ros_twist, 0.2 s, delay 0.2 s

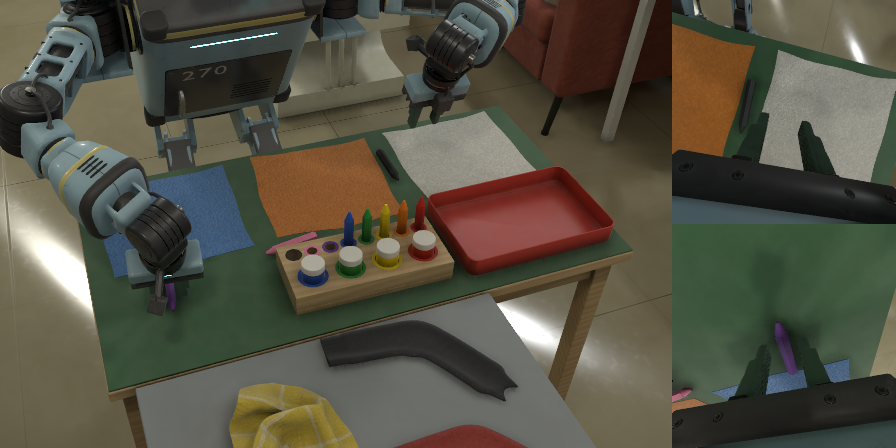R 591 -234 787, -34 3 -94, -11 -99 1, 34. L 387 316 870, -34 0 -94, 0 100 -1, 37. Base. Camera 1518 -304 1731, -70 27 -67, 35 94 1

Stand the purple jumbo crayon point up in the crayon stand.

right_twist: {linear: {x: 0.001, y: 0.001, z: -0.016}, angular: {x: 0.00, y: 0.00, z: 0.00}}
right_gripper: {position: 0.034}
left_twist: {linear: {x: 0.000, y: 0.000, z: 0.000}, angular: {x: 0.00, y: 0.00, z: 0.00}}
left_gripper: {position: 0.037}
cmd_vel: {linear: {x: 0.000, y: 0.000}, angular: {z: 0.00}}
